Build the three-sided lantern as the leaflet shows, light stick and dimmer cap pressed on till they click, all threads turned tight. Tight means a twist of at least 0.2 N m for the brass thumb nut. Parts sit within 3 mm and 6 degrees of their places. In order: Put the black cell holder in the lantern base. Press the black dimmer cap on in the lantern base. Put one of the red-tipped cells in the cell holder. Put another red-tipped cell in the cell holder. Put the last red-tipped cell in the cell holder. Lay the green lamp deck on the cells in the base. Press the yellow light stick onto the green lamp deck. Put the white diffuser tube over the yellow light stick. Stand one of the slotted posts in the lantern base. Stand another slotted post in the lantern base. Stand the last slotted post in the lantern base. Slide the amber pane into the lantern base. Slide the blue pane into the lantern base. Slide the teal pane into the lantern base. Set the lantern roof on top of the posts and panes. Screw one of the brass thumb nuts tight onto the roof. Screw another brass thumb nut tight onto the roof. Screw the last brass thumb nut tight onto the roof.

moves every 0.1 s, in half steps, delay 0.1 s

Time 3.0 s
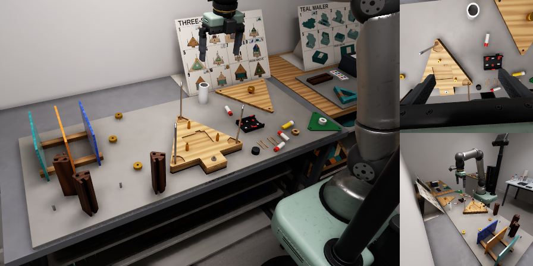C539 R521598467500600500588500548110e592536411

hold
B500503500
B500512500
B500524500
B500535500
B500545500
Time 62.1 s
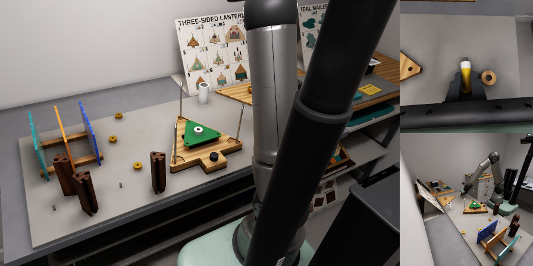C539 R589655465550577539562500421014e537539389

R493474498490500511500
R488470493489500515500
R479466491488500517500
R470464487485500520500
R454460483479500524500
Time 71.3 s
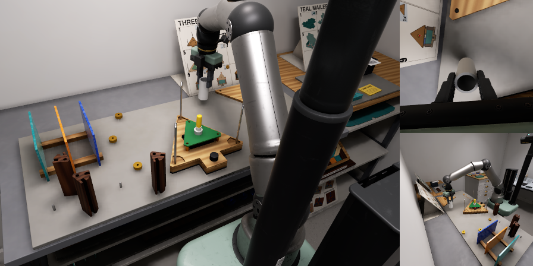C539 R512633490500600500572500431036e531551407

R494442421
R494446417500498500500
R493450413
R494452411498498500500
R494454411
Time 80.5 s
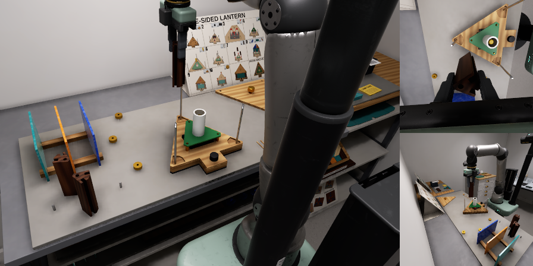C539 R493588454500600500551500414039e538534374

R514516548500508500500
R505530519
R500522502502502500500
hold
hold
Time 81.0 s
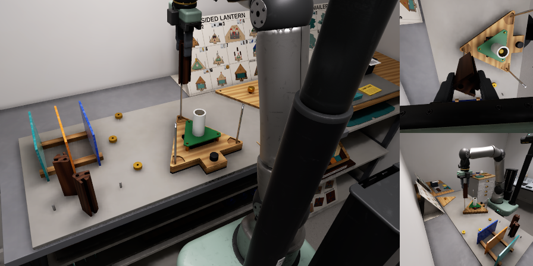C539 R494592459500600500548500412039e536535379

hold
R498504500
R498508500
R500510500500502502500
R500512500
R500510502
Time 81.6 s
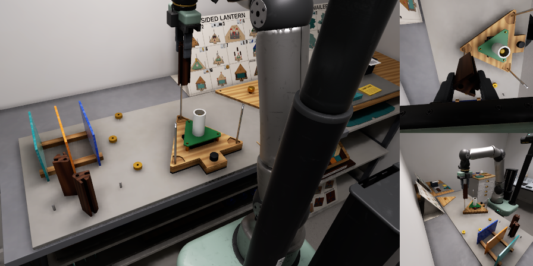C539 R494594459499600500547501412039e536535379

R500510502
R500506500
R500502500502500500500
hold
hold
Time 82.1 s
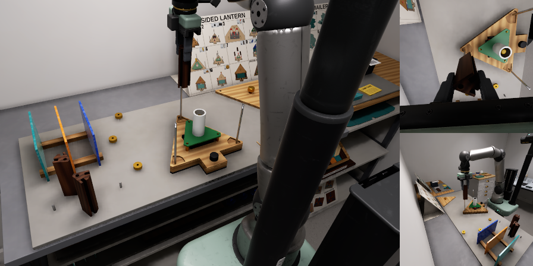C539 R494596459500600500547501412039e536535379

R500520500
R500540500
R500558502
R500568500
R500574502
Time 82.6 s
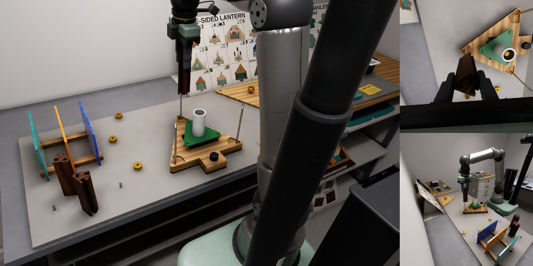C539 R494606459500600501547501412039e536536379

R500576502
R500574502
R500570500
R500556500
R500540502
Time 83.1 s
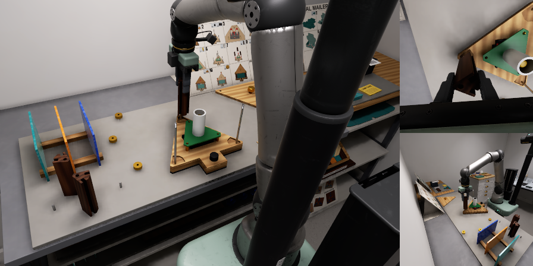C539 R494627459500600501547501412039e534537383

R500526502
R500518502
R500510502
hold
hold
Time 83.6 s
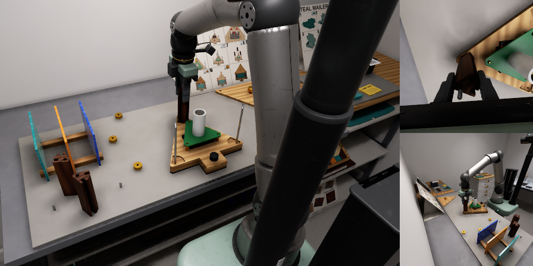C539 R494631459500600501547501412039e533538384

R500500500
hold
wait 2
R500500502500500500510
hold
R500500500
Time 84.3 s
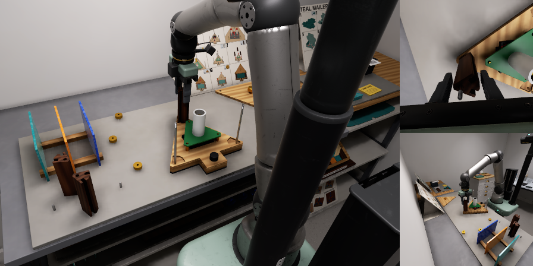C539 R494631459500600501547501412049e533538385

hold
R500494500
R500478500
R500454500
R498428500
R489418488500496500500
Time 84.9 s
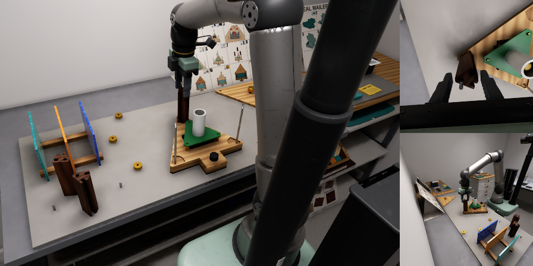C539 R494621459500600501547501412049e534537382

R468432463500488500500
R446452441500482500500
R434472428500480500500
R431488423500478498500
R430496421498478499500
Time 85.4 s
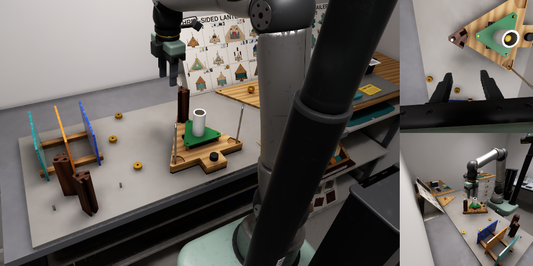C539 R478609441500600501563501422049e535534373

R429500423498480500506
R431502423500480500500
R431506423500480500500
R429508423498480500500
R429508423498480500500
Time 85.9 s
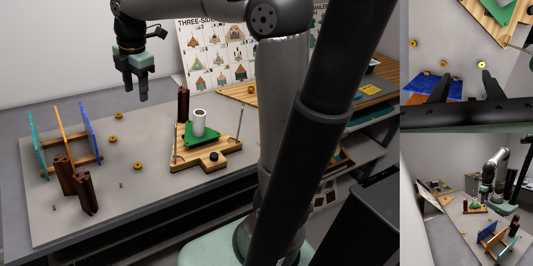C539 R460610421500600500575500434055e532534369

R429510423500480500500
R430510421500480502500
R431512423500480500500
R431516424500480500500
R429520423498480500500
